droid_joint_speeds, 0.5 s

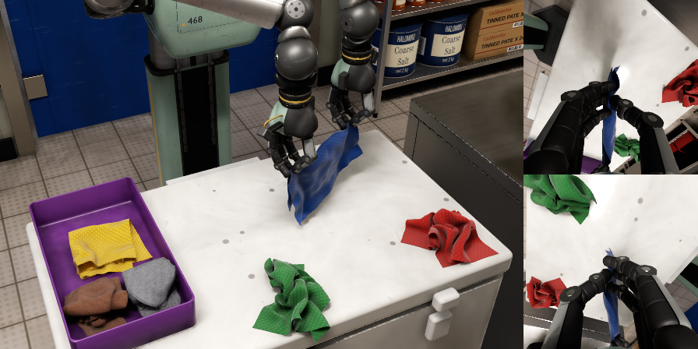R joints 119 6 -119 80 -69 33 -44, 581 -27 1020, 0 0 -100, -89 -45 0, 0, tips 0 -7 145, 23 -1 144, 0 9 148, -23 -2 144. L joints 125 32 -118 113 -72 24 14, 487 163 1021, 0 1 -100, 89 45 0, 0, tips 0 7 143, 23 -3 145, 0 -11 147, -23 -4 145. Torso joints 716. Base. Camera 1491 -527 1780, -72 34 -60, 43 90 0

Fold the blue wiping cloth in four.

[0.01, 0.24, 0.08, 0.20, -0.10, -0.09, 0.41, 1.00, 0.000, 0.000, 0.000, 0.000, 0.000, 0.000, 0.000, 0.000, 0.000, 0.000, 0.000, 0.000, -0.03, -0.21, -0.05, -0.33, 0.03, 0.09, -0.59, 1.00, 0.000, 0.000, 0.000, 0.000, 0.000, 0.000, 0.000, 0.000, 0.000, 0.000, 0.000, 0.000, 0.000, 0.000, 0.000, 0.000]
